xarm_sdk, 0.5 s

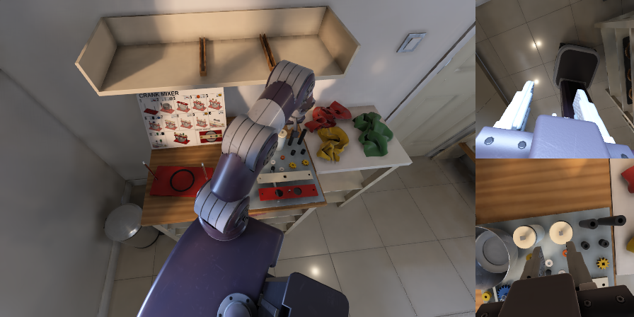R 10 -702 206, 18 -26 -95, -84 -54 -1, 34. L 259 248 293, 0 0 -100, 0 -100 0, 60. Base. Head -67 58. Camera -33 -65 891, 21 -48 -85, -92 -40 0
right.set_servo_cartesian([9.5, -701.6, 206.2, -179.5, -18.5, -57.4])
right.set_gripper_position(307)
left.set_servo_cartesian([259.3, 248.3, 293.3, 179.9, 0.1, 0.0])
left.set_gripper_position(543)
base.move(0.0, 0.0, 0.0)
head.move(-66.5, 58.0)

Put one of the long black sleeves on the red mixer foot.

right.set_servo_cartesian([-40.6, -766.9, 191.2, -179.3, -19.3, -59.2])
left.set_servo_cartesian([259.0, 248.4, 293.3, 180.0, 0.0, 0.0])
base.move(0.1, 0.1, 0.0)
head.move(-66.4, 58.0)
